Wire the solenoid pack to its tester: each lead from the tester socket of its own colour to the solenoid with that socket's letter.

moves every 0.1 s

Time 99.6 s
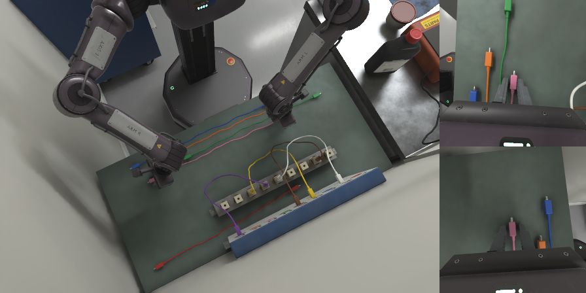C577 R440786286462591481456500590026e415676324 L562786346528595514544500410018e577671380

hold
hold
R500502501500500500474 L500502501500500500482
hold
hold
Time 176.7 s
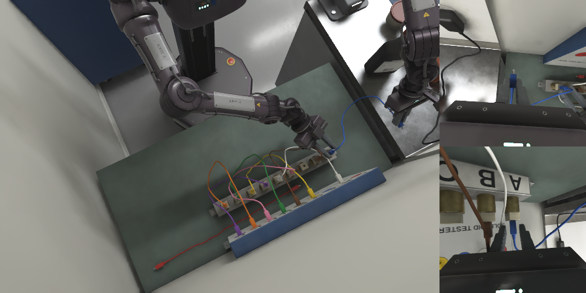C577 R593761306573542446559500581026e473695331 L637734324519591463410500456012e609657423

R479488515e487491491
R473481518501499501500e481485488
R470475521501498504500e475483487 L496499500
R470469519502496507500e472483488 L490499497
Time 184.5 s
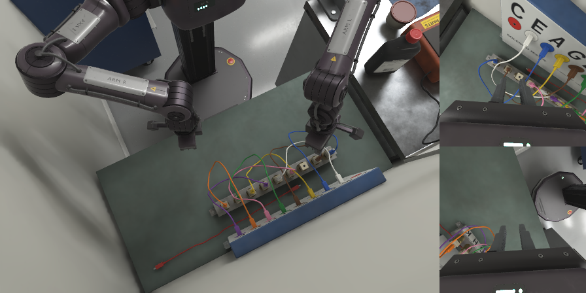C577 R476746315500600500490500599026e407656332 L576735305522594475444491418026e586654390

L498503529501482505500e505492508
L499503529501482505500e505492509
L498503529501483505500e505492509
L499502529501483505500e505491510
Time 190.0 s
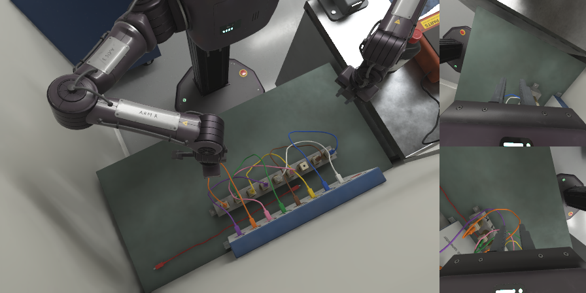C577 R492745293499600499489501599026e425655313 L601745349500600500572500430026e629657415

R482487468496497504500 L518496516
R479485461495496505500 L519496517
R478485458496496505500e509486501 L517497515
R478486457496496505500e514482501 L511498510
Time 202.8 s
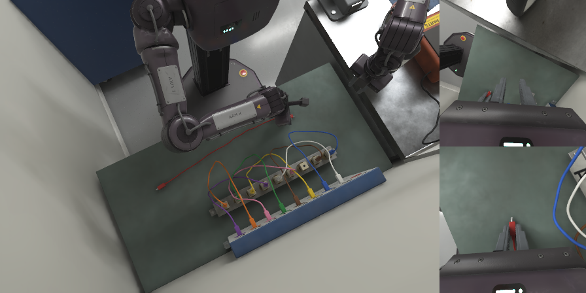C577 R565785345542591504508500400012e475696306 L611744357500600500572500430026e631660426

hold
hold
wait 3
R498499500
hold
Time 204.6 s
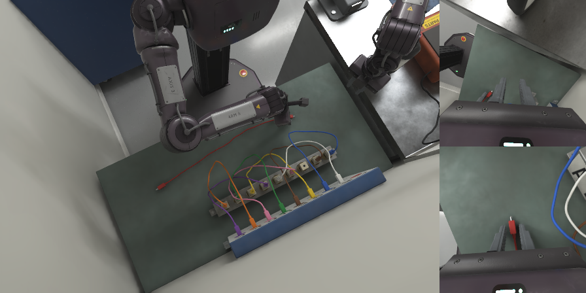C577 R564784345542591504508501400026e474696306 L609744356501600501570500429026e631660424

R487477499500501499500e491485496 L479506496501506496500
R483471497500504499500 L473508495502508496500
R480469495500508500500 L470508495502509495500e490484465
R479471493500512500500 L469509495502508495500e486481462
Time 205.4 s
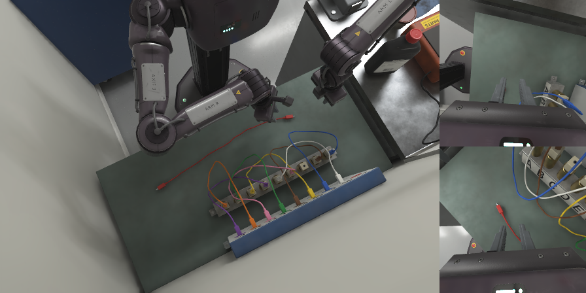C577 R547763338541591489473501404026e461684302 L585753351516599505550496414026e622651396

R474494484499518500500 L469508494503509495500e473492459
R472498484500518500500 L469508494502508495500e468489461
R472499484500518500500 L470509494502508495500e469494464
R472500483500518500500 L471509494502509495500
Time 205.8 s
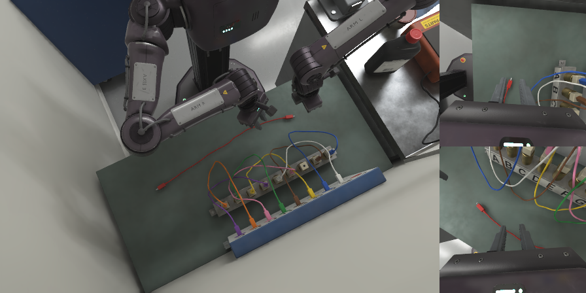C577 R535762331537590478447501415026e453683302 L572757348524597506538496408026e608648379

R473500483500518501500 L471509495502509496500e466504468
R472500484500518501500 L471508494502509496500e460497471
R472500484500518500500e485494502 L472509495502508495500e458498473
R472499484499518500500e487487502 L475511496502508495500e462505477
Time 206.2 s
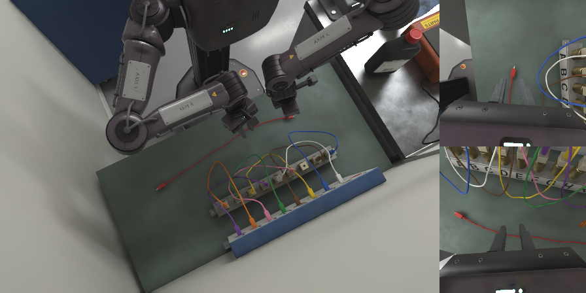C577 R522763323529591469426501433026e445681303 L559761346532594506525497403026e591648366

R472499484499518500500e488485502 L482514497502509495500
R473499484500518501500e490482502 L493518498502509495500
R473500484500518501500e489484503 L503522500502509496500
R473499485500518500500e490483503 L509522501502508497500
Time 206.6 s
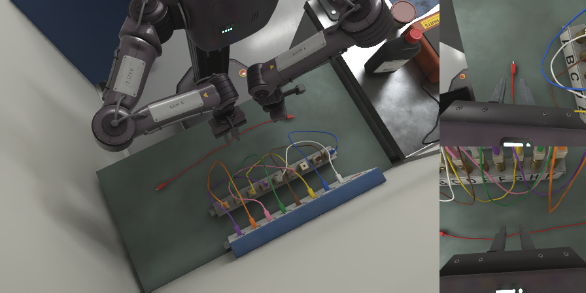C577 R510763315519591462410501456026e440674304 L557770344540592504512499401026e580653359

R473499485500518500500e487488504 L509517501501506497500
R472499485500518501500e484495505 L505510502
R471500485500518501500e485497505 L502504502500501499500
R472499485500518500500e486491506
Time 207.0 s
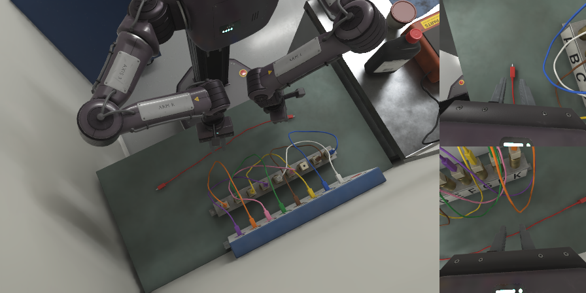C577 R497763308508591459402500482026e433670306 L559774345542591503507500400026e577657357

R473499486500518500500e487491506
R473499486500518500500e484496507
R472499485500518501500
R471499485499518501500
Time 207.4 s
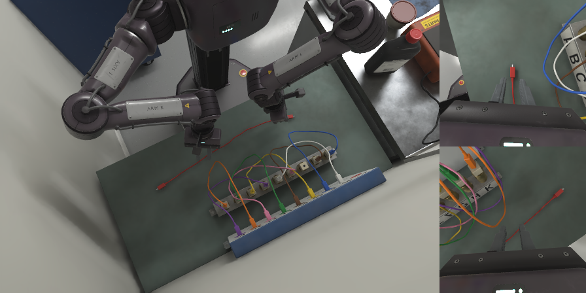C577 R485762301496591458400500510026e426668310 L559774345542591503507500400026e577657357

R472499486499518500500
R472499486500518500500
R473499486500518501500
R473499486500518501500
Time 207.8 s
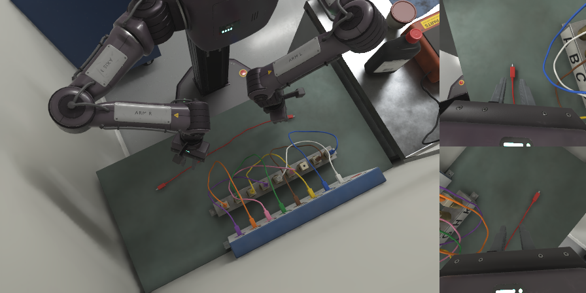C577 R472763294485591461407500537026e418669313 L559774345542591503507500400026e577657357

R473499486500518500500
R472499487500518500500e488501508
R472500487499518500500e492500506
R475504488499518501500
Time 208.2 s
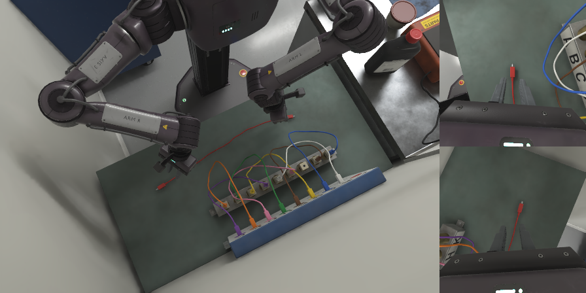C577 R460763288475591466421501561026e412670317 L559774345542591503507500400026e577656357

R479509489500518501500
R483515491500517500500
R487520493500516500500
R491520496500513500500
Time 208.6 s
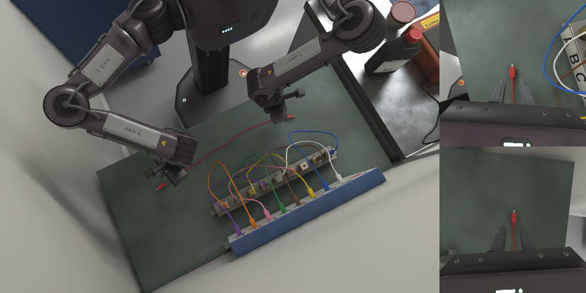C577 R453771284467591474439500579026e413672316 L559774345542591503507500400026e577656357

R494514498500509500500
R497507499499506500500
hold
R500499501500500500500
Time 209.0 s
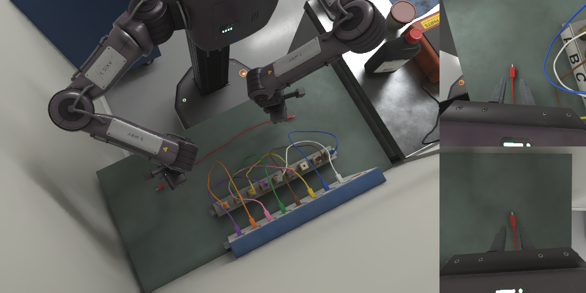C577 R451774283465591476445500583026e415674315 L559774345542591503507500400026e577656357

R500499502
hold
hold
R501499501
R502499502
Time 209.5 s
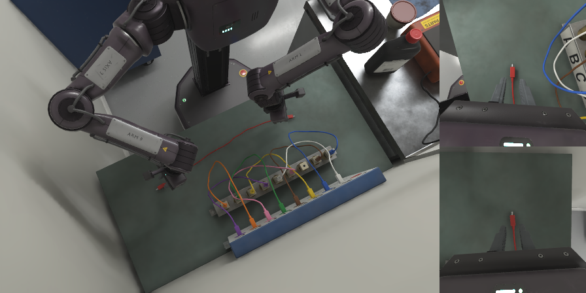C577 R451774283465591476445500583026e415674315 L559774345542591503507500400026e577656357

hold
hold
hold
R499505500 L503506501500498500500
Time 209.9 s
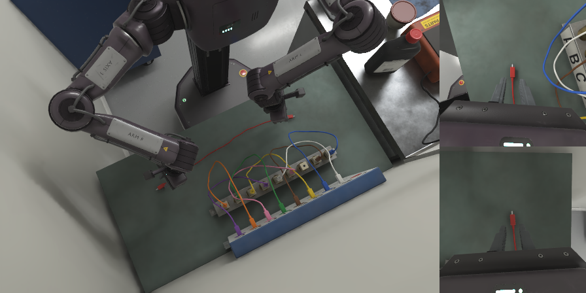C577 R452774283465591476445500583026e415674315 L559774345542591503508500400026e577656357

R497512499 L506512501500496500500
R494518497 L508518502500495500500
R493521496500499500500 L510522502500495500500
R494520496e505504497 L510521502
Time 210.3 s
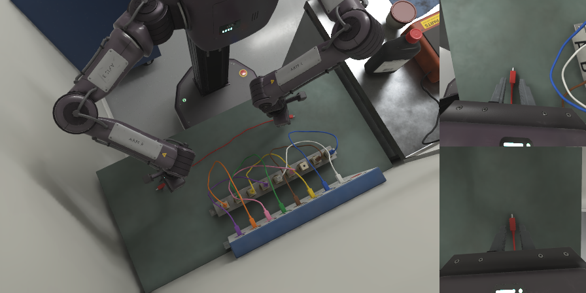C577 R449783281465591477444500583026e416676314 L563783345542590507515501401026e579662356

R495515497e505502497 L508516502
R497508499e501504499 L505510502
R498504501e499505499 L503505502
R499502501e499505500 L501502502
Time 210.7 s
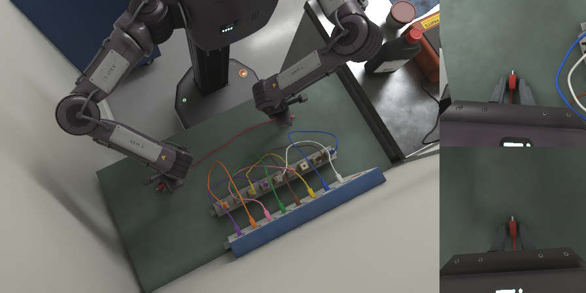C577 R448786281465591476444500583026e416678314 L565786345542590506515500401025e579666355

Re500504500
hold
hold
R499502501500500500474 L501502502500500500474
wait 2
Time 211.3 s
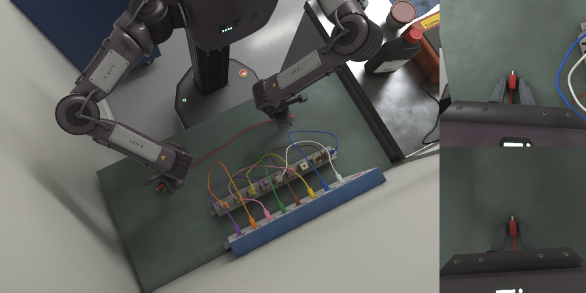C577 R448786280465591476444500583026e416678314 L565786345542590506515500401025e579666355

hold
hold
L501502499
R500501499 L501501499
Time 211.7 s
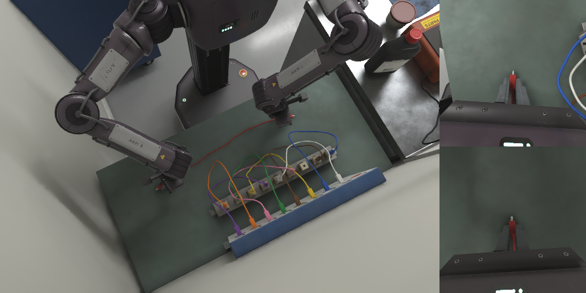C577 R448786281465591476444500583012e416678314 L565786346542590507515500401012e579666355

R501496500 L499496499
R503489501 L498489499
R506477505499501500500 L496477500
R510467508499501498500 L496468502500501500500
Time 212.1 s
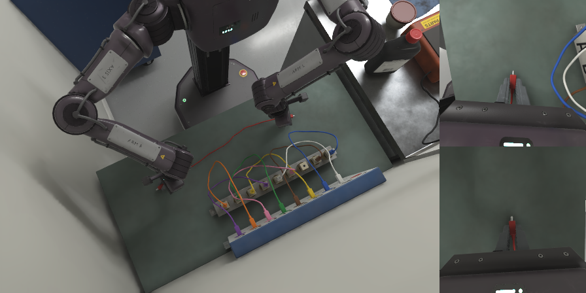C577 R449782281465591476444500583012e415677315 L564781344542590507515500401012e580662356

R515466510500503495500 L500465502500504500500e505472509
R521469509500506492500 L507466501500507500500e507471512
R527474508500508489500 L514469499500511500500e512473515
R531476509499509486500 L519472499500513500500e516473518
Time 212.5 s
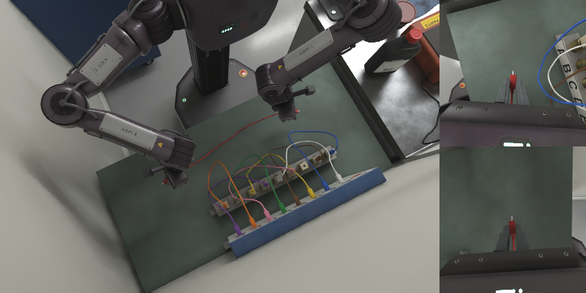C577 R458768284475594478451507587012e411673318 L566767344542591502504500400012e584650361

R533477509499509485500 L521473500500514500500e517474521
R532477510499509484500 L521473500500514500500e516475523
R532477510499509484500 L521472500500513500500
R532477509499510484500 L521472500500513500500
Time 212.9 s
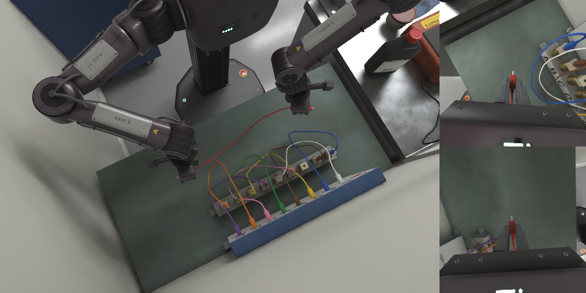C577 R472758288494597478467519593012e408672321 L575755344541591493483500401012e592638372

R533477509499510484500 L521473500500514500500
R533477509499509484500 L521473500500514500500
R533479509499509485500e498496502 L521476500499513500500
R534483510499509485500e501495500 L521479500499512500500e522494532
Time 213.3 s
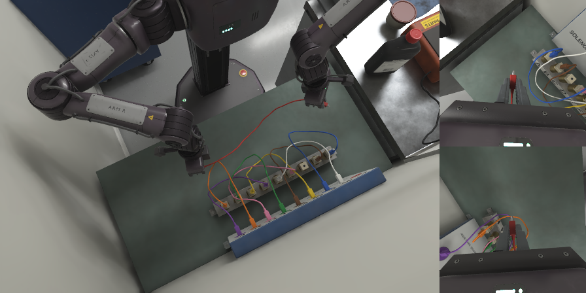C577 R484750291512596476484525595012e406671323 L583744343539591485465500406012e601630387

R537489512499509484500 L521485500500511499500e526505528
R538493513499510484500 L522490500500510499500e528513526
R538496513499510484500 L522493500500509500500e528515526
R539496514499509484500 L522494500500509500500e523513526
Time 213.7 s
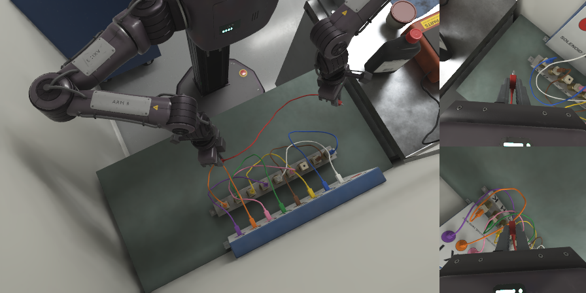C577 R503745296533590471508528596012e407671321 L594738342536591478449500414012e613634400

R538497514499509484500 L522495501500509500500e521514526
R538497514499509484500 L522494501500509499500e521518526
R538497514499509484500 L522495501500509499500
R537496513499509484500 L521495500500509500500e516518527
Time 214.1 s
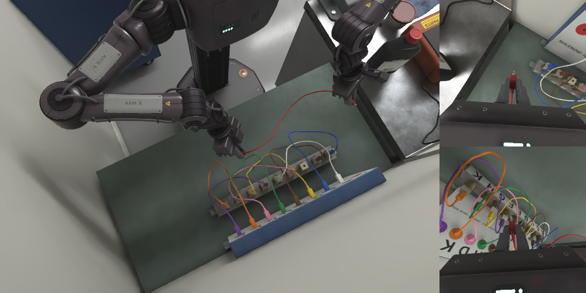C577 R520744302549580464528525593012e413672316 L604736342533591474437500422012e622641412

R537496513499509484500 L521494499499509500500e516521527
R537497513499510485500 L521495500499509500500e512520525
R536497513499510485500 L521495500500509500500e510520523
R536497511499509484500 L522494500500509500500e509522523
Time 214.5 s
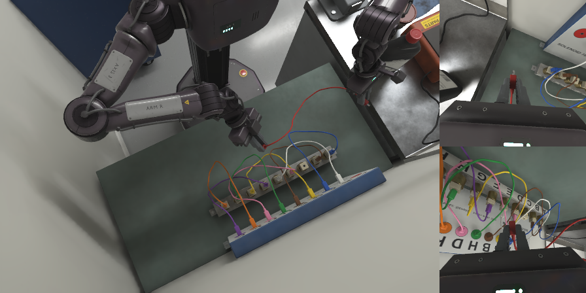C577 R536743307559566455546518587012e426676309 L613734342529591469427500432012e628650425

R534501506498509484500 L526495499500511499500e508523523
R532506499498509484500 L529496497500512499500e507525522
R527512489499509485500 L530498495500513500500e505523519
R524516481499508487500 L531499495500513500500e503519514
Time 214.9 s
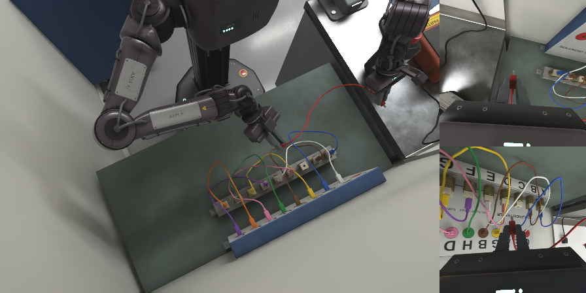C577 R551746306566551445561506579012e439682304 L626733340523591464416500446012e631660435

R524515477498506490500 L525499496500511499500e502513509
R525514476498503493500 L516499498500508499500
R522514479499501496500 L507498499
R517513484
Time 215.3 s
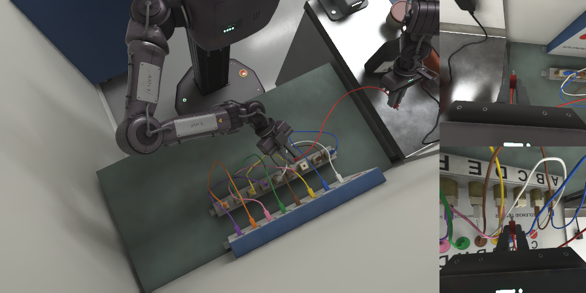C577 R562753296567542439567501575012e452685302 L635733339519591462410500456012e631664438

R513511491
R511510497500500500500
R512507502
R514502504
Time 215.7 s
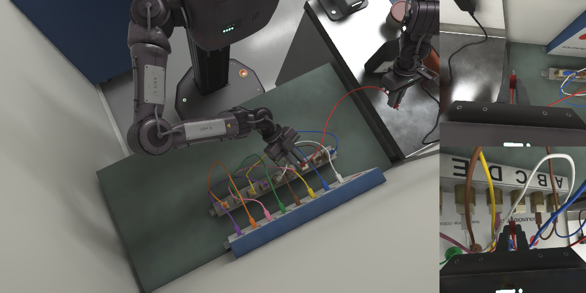C577 R568758294567542439567500574012e457689303 L634732339519591462410500456012e631664438

R511500503
R506500502
R502499501
hold
